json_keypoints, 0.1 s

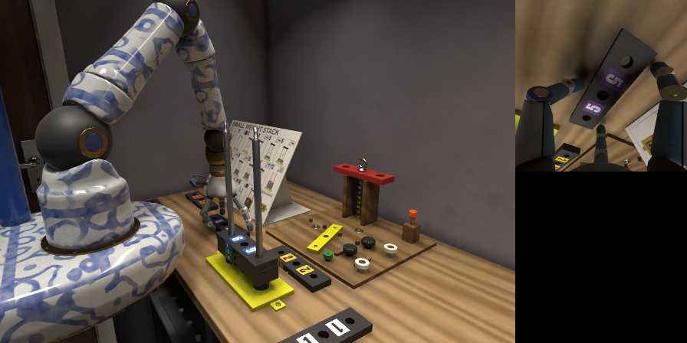R 409 187 22, 0 0 -100, 100 9 0, 120, tips 0 -36 146, 72 42 145, -73 42 146. Base. Camera 21 -615 431, 52 81 -28, 84 -54 -3
{"arm": {"points": [408.8, 187.5, 142.0, 339.2, 181.3, 21.9, 478.5, 193.7, 22.1], "thumb": [0.0, -36.0, 145.9], "index": [72.4, 42.0, 145.5], "middle": [-73.0, 42.0, 145.9]}, "base": [0.0, 0.0, 0.000]}

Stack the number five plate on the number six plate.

{"arm": {"points": [408.4, 187.4, 132.8, 339.4, 181.4, 12.4, 478.5, 193.8, 13.1], "thumb": [0.0, -34.4, 144.5], "index": [72.7, 42.1, 145.3], "middle": [-73.4, 42.1, 145.8]}}
